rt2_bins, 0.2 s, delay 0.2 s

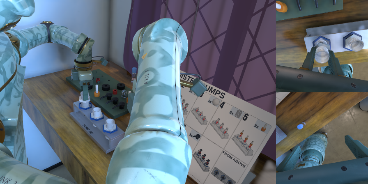R 441 -233 284, 0 0 -100, 0 -100 0, 110. L 374 255 116, 0 0 -100, 2 -100 0, 30. Base. Camera 275 -570 614, 32 80 -50, 94 -33 8

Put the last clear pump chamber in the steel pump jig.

0 128 128 128 128 128 128 0 128 128 124 128 128 128 207 128 128 128
